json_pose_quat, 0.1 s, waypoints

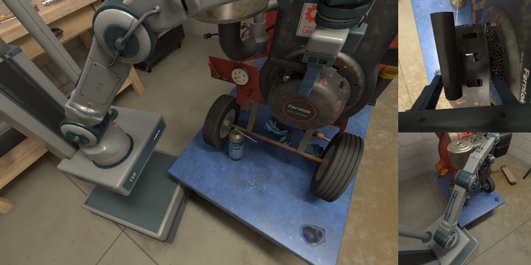R 664 162 502, -1 7 -100, 25 96 7, 68. Base. Camera 580 -219 775, -31 54 -78, 94 32 -15
{"arm": {"position": [0.664, 0.162, 0.502], "rotation": [0.010, -0.128, -0.991, -0.034], "gripper": 0.068}, "base": [0.000, 0.000, 0.000]}

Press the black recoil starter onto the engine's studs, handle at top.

{"arm": {"position": [0.665, 0.165, 0.513], "rotation": [-0.007, -0.129, -0.981, -0.147], "gripper": 0.066}}
